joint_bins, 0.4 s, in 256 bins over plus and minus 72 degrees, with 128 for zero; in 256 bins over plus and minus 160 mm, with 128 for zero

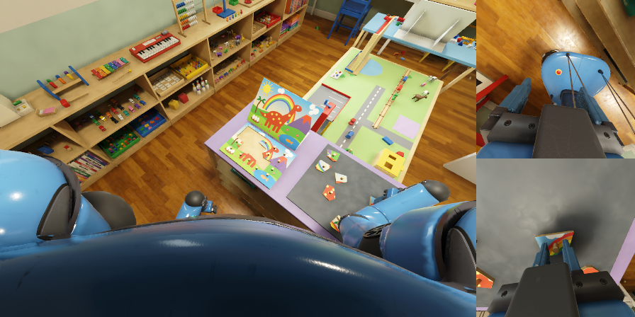R joints 61 23 77 0 -100 -35, 317 -649 814, 0 0 -100, -44 -90 0, 28. L joints -11 -34 119 0 -84 11, 216 190 726, 0 0 -100, 0 -100 0, 94. Torso joints 674. Base. Camera 93 7 1580, 46 5 -89, 11 -99 0

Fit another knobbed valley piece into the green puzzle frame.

128 128 127 128 129 128 1 128 128 128 128 128 128 255 128 128 128 128
